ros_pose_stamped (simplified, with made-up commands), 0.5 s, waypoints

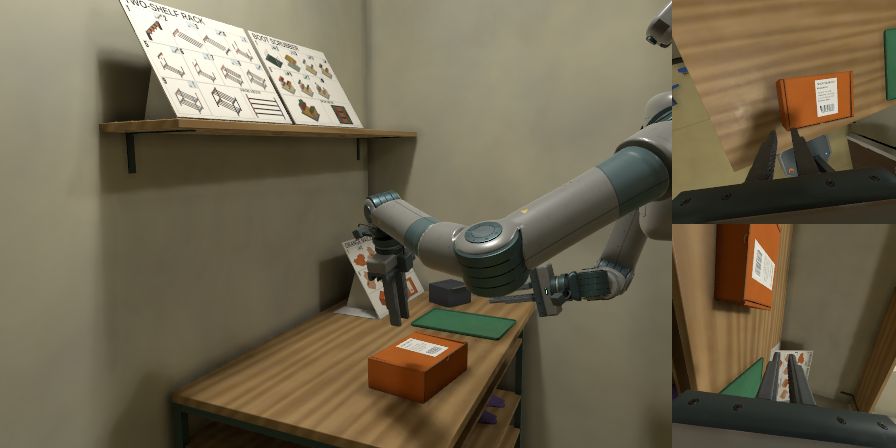R 468 -107 1011, 95 -18 -26, 25 -4 97, 14. L 609 244 1035, -4 -24 -97, -17 -96 24, 26. Base. Camera 188 1375 1412, 45 -88 -13, -89 -45 -2
right_pose: {position: {x: 0.4675, y: -0.1070, z: 1.0106}, orientation: {x: 0.609, y: 0.507, z: 0.389, w: 0.470}}
right_gripper: {position: 0.0143}
left_pose: {position: {x: 0.6089, y: 0.2439, z: 1.0352}, orientation: {x: 0.989, y: -0.086, z: -0.011, w: 0.121}}
left_gripper: {position: 0.0257}
base: {forward: 0.0000, left: 0.0000, turn_left: 0.000}

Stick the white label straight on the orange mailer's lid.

right_pose: {position: {x: 0.4676, y: -0.1071, z: 1.0104}, orientation: {x: 0.611, y: 0.505, z: 0.388, w: 0.470}}
left_pose: {position: {x: 0.6156, y: 0.2763, z: 1.0497}, orientation: {x: 0.988, y: -0.087, z: -0.012, w: 0.124}}
base: {forward: 0.0000, left: -0.0001, turn_left: -0.001}
